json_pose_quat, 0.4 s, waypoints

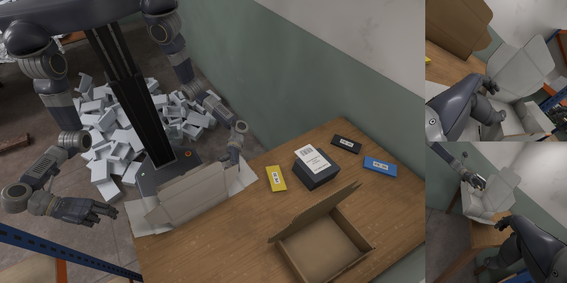R 499 -245 941, 18 29 -94, 49 80 34, 75, tips 15 4 125, 23 93 126, 6 95 125, -10 40 66, -21 39 60. L 534 154 913, 14 -98 -14, -99 -13 -11, 46, tips 15 -16 124, 24 -77 125, 6 -77 126, -10 -40 66, -21 -39 60. Base. Camera 913 18 1643, -57 22 -79, 45 89 -8
{"right": {"position": [0.499, -0.245, 0.941], "rotation": [0.050, 0.268, 0.948, 0.167], "gripper": 0.075, "thumb": [0.015, 0.004, 0.125], "index": [0.023, 0.093, 0.126], "middle": [0.006, 0.095, 0.125], "ring": [-0.010, 0.040, 0.066], "little": [-0.021, 0.039, 0.060]}, "left": {"position": [0.534, 0.154, 0.913], "rotation": [0.400, 0.542, -0.525, 0.520], "gripper": 0.046, "thumb": [0.015, -0.016, 0.124], "index": [0.024, -0.077, 0.125], "middle": [0.006, -0.077, 0.126], "ring": [-0.010, -0.040, 0.066], "little": [-0.021, -0.039, 0.060]}, "base": [0.000, 0.000, 0.000]}

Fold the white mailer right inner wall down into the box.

{"right": {"position": [0.506, -0.215, 0.902], "rotation": [0.067, 0.273, 0.931, 0.232], "gripper": 0.054, "thumb": [0.015, 0.016, 0.125], "index": [0.023, 0.087, 0.126], "middle": [0.006, 0.087, 0.125], "ring": [-0.010, 0.040, 0.065]}, "left": {"position": [0.534, 0.153, 0.903], "rotation": [0.397, 0.541, -0.527, 0.521], "thumb": [-0.005, -0.017, 0.121], "middle": [0.006, -0.077, 0.125], "ring": [-0.010, -0.040, 0.065]}}
